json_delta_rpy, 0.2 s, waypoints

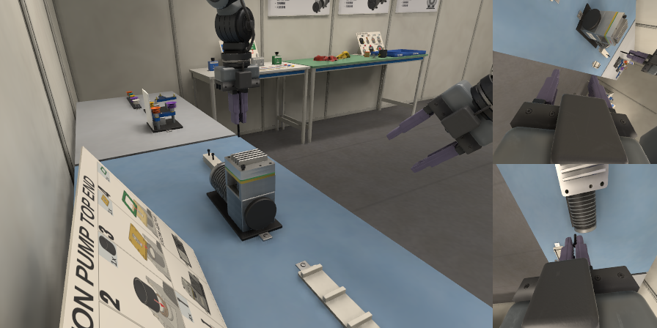R 315 -101 221, 0 0 -100, 93 -38 0, 9. L 301 283 228, 0 -71 -71, 0 -71 71, 58. Base. Camera 854 408 434, -67 -61 -42, -66 75 -3

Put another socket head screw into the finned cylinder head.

{"right": {"position": {"x": 18.6, "y": 45.0, "z": 18.0}, "rotation": {"roll": 0.1, "pitch": 0.0, "yaw": 0.0}, "grip": 0.00}, "left": {"position": {"x": -0.1, "y": 0.1, "z": -0.3}}}
